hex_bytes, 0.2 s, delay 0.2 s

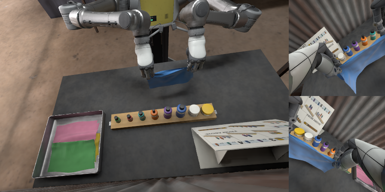R -39 540 424, 0 100 -2, 7 -2 -100, 0, tips 17 42 134, 25 56 135, 6 59 136, -11 51 132. L 152 540 439, 0 100 -1, -7 1 100, 0, tips 16 -34 134, 24 -49 134, 8 -52 136, -11 -51 132. Base. Camera 759, -11 86 49, 99 12 0

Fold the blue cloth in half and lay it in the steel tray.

800804803800800800FFF8008008008008008008008008008008008008007FC802800800800FFF80080080080080080080080080080080080089F4C7802
